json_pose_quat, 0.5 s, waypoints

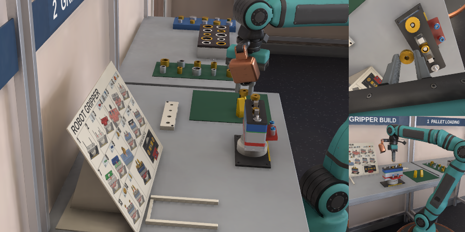R 382 74 186, 1 -1 -100, -89 46 -1, 27. Camera 729 1506 798, -9 -90 -43, -100 9 3
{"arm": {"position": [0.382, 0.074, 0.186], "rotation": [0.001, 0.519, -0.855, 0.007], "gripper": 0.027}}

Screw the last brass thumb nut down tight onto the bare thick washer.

{"arm": {"position": [0.362, 0.165, 0.176], "rotation": [-0.001, 0.642, -0.766, 0.003], "gripper": 0.001}}
